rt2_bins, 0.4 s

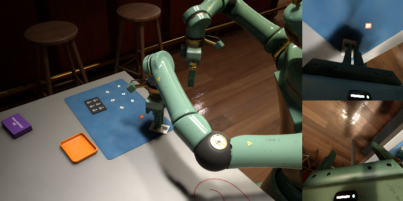R 513 -129 79, 0 0 -100, 0 100 0, 110. L 609 77 17, -2 1 -100, -23 -97 -1, 8. Camera 548 787 645, 10 -79 -60, -99 -12 0

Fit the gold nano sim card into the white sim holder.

0 128 128 128 128 128 128 0 127 128 128 128 128 128 235
